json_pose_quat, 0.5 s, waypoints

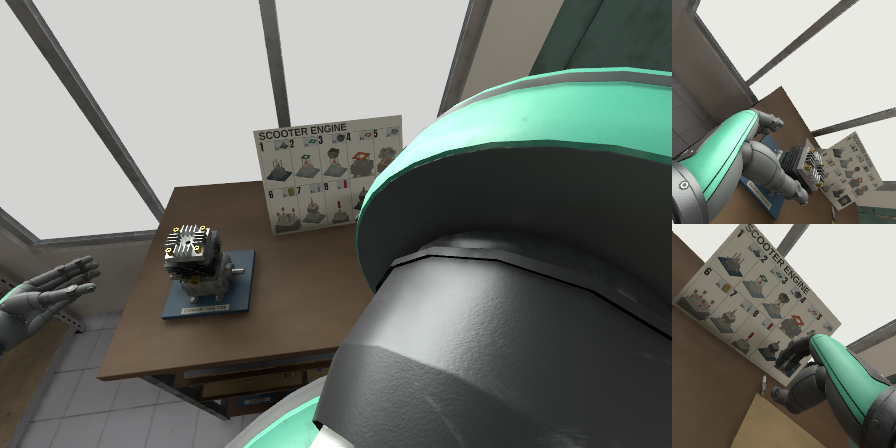R 228 -506 177, 15 -23 -96, 75 -61 26, 32, tips 14 23 124, 26 70 126, 5 71 126, -10 40 65, -21 39 57. L 563 -22 216, -23 -97 -12, -92 17 35, 96, tips 15 12 123, 21 -106 124, 4 -106 125, -13 -107 122, -28 -104 102. Base. Head -54 48. Camera 47 -64 643, 39 -55 -74, -81 -58 0
{"right": {"position": [0.228, -0.506, 0.177], "rotation": [0.134, 0.897, 0.420, 0.018], "gripper": 0.032, "thumb": [0.014, 0.023, 0.124], "index": [0.026, 0.070, 0.126], "middle": [0.005, 0.071, 0.126], "ring": [-0.010, 0.040, 0.065], "little": [-0.021, 0.039, 0.057]}, "left": {"position": [0.563, -0.022, 0.216], "rotation": [0.587, 0.561, -0.492, 0.312], "gripper": 0.096, "thumb": [0.015, 0.012, 0.123], "index": [0.021, -0.106, 0.124], "middle": [0.004, -0.106, 0.125], "ring": [-0.013, -0.107, 0.122], "little": [-0.028, -0.104, 0.102]}, "base": [0.000, 0.000, 0.000], "head": [-0.948, 0.830]}

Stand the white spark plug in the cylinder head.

{"right": {"position": [0.229, -0.547, 0.138], "rotation": [0.084, 0.986, 0.143, -0.008], "thumb": [0.015, 0.023, 0.125], "index": [0.024, 0.070, 0.125], "middle": [0.006, 0.070, 0.125], "ring": [-0.010, 0.041, 0.066], "little": [-0.021, 0.039, 0.060]}, "left": {"position": [0.564, -0.023, 0.216]}}
